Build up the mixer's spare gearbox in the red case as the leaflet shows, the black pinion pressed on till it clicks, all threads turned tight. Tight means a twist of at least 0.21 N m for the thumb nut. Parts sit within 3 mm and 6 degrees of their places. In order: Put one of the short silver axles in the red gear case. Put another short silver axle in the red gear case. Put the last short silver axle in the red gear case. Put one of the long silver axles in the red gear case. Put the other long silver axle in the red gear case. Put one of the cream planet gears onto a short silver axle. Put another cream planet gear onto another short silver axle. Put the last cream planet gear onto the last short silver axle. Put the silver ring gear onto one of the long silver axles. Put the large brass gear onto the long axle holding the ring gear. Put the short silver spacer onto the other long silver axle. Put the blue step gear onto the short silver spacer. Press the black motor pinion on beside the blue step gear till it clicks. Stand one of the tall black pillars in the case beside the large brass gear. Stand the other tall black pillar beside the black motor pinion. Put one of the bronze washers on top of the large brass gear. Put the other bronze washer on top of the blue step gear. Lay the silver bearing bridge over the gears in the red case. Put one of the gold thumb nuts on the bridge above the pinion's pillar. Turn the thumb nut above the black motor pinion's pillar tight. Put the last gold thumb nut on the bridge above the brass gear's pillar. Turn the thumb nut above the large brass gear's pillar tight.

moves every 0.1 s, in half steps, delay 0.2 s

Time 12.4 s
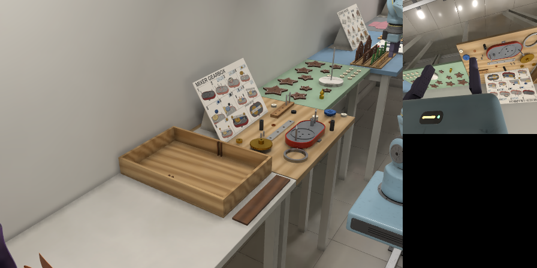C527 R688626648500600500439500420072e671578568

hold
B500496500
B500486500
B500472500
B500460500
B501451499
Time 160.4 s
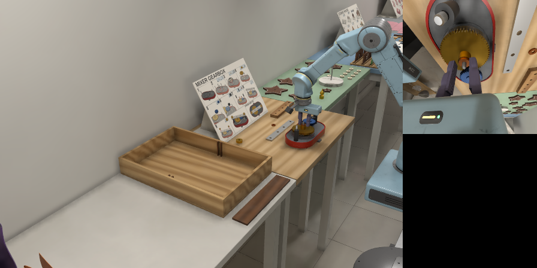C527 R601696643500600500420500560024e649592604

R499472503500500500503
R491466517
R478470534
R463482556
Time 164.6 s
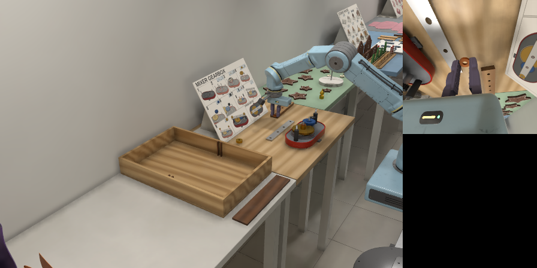C527 R579697679500600500420500560017e633614627

R574462441e557426451
R580482435e559434450
R582496434e557442455
R575502438e554452462
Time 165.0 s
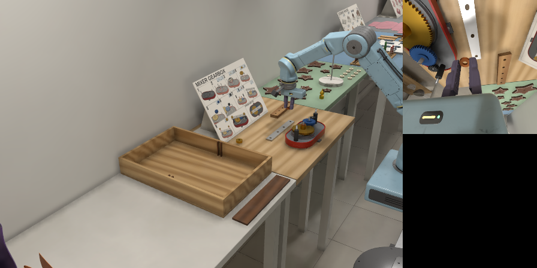C527 R595687667499600500420499560017e646598616

R568504446
R546510464
R526516480
R509514492
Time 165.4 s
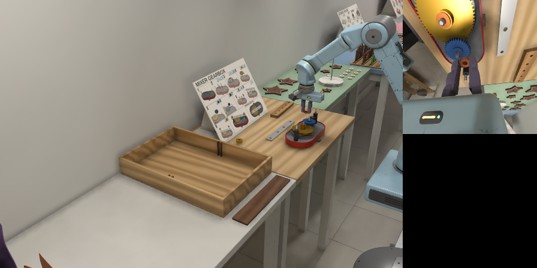C527 R609688656499600500420499560017e656589609

R502504496
hold
hold
hold
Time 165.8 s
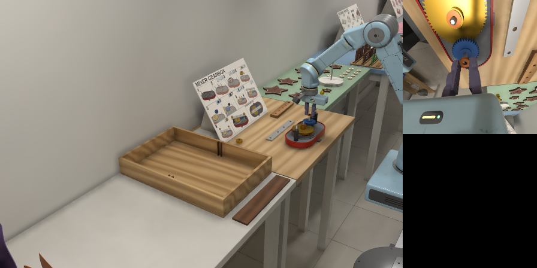C527 R610690655500600500420500560017e656589609

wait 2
R500502500
R501506502
R501510502502500499500
R500512500
R500510500
R500510500
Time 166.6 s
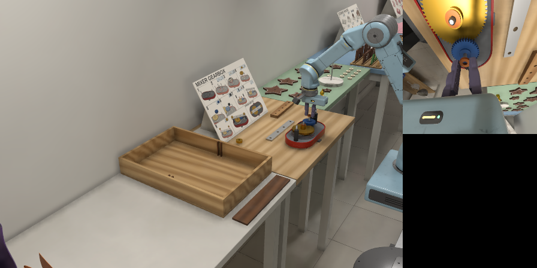C527 R610692655500600500420500560017e655590609

R500510500
R500510500
R498510501
R498510501
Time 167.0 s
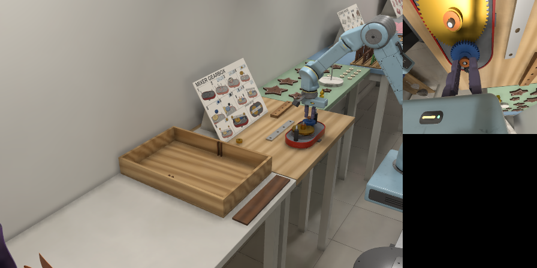C527 R610694655500600501420500560017e654591610

R500508500
hold
hold
hold
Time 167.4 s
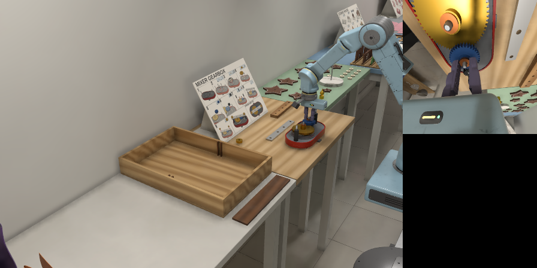C527 R610696655500600501420500560017e653591611

R500500500500500500510
R500500500500500500506
hold
hold
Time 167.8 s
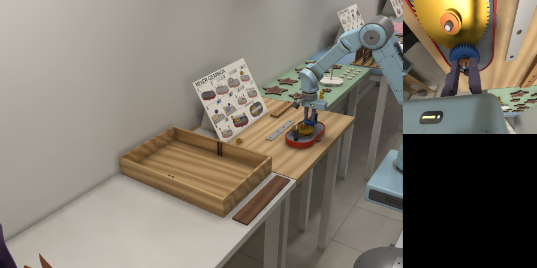C527 R610696655500600501420500560028e653591611

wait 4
R498500501
R497498502
R498486501
R498474501
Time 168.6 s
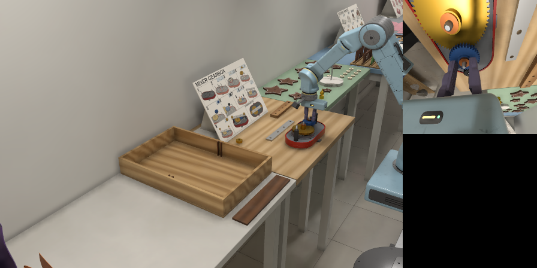C527 R610696655500600501420500560023e653591611

R488468507
R471472514499500498514
R449484523
R428496531
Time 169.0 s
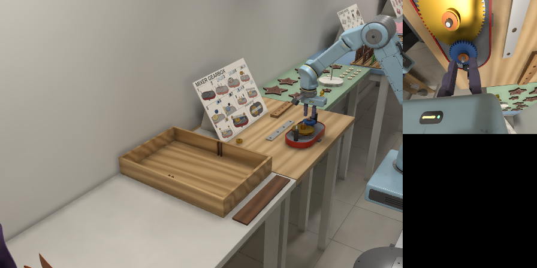C527 R608690656500600500420500560023e654591610

R417508537
R415516538
R427540533
R439564526
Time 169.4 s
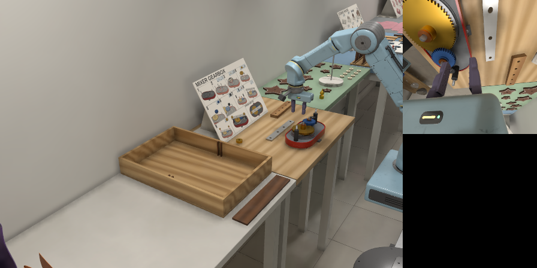C527 R592690663501600500420501560037e642600615

R461574516499502503500
R482568508
R493550504501500502500
R497536502
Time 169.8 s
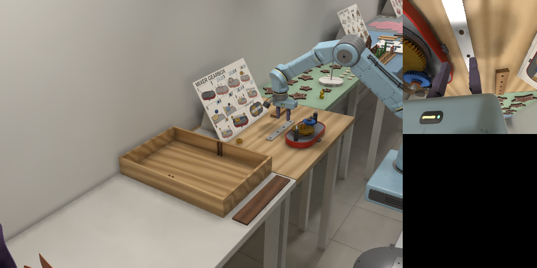C527 R581703668501600499421501561037e632612621

R500518500
hold
hold
hold
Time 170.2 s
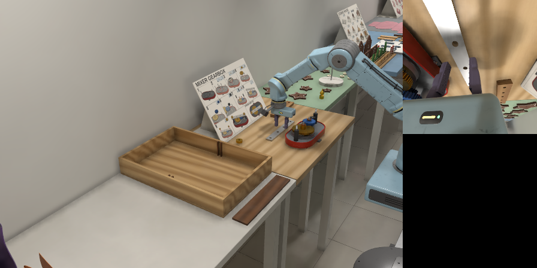C527 R580710668500600500420500561037e631614622

hold
R501510497
R501520497
R501522497
R502518499
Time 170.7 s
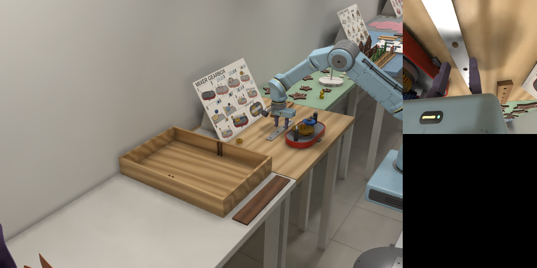C527 R580712668500600500420500561037e630615622

R502510499
hold
hold
R500500500500498500481
